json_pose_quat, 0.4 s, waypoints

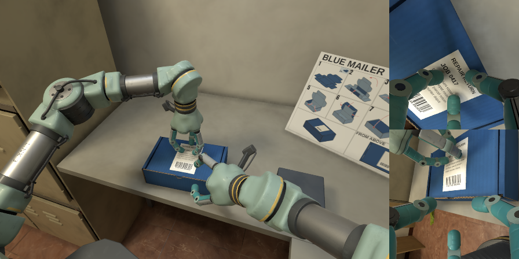R 473 -12 133, 27 79 -55, -19 -52 -83, 50, tips 0 -33 147, 29 17 147, -28 16 146. L 577 112 87, 1 0 -100, 94 34 1, 32, tips 0 24 149, 21 -12 148, -21 -12 148. Base. Camera 157 -238 615, 61 47 -64, 58 -81 -5
{"right": {"position": [0.473, -0.012, 0.133], "rotation": [0.466, -0.869, 0.149, -0.076], "gripper": 0.050, "thumb": [0.000, -0.033, 0.147], "index": [0.029, 0.017, 0.147], "middle": [-0.028, 0.016, 0.146]}, "left": {"position": [0.577, 0.112, 0.087], "rotation": [0.002, 0.573, 0.819, 0.004], "gripper": 0.032, "thumb": [0.000, 0.024, 0.149], "index": [0.021, -0.012, 0.148], "middle": [-0.021, -0.012, 0.148]}, "base": [0.000, 0.000, 0.000]}

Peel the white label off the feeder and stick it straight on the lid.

{"right": {"position": [0.472, -0.024, 0.139], "rotation": [0.463, -0.871, 0.148, -0.074], "index": [0.029, 0.016, 0.147], "middle": [-0.028, 0.017, 0.146]}, "left": {"position": [0.533, 0.098, 0.087], "rotation": [-0.001, 0.574, 0.819, 0.000], "gripper": 0.025, "thumb": [0.000, 0.021, 0.146], "index": [0.017, -0.010, 0.146], "middle": [-0.017, -0.010, 0.147]}, "base": [0.000, 0.000, -0.001]}
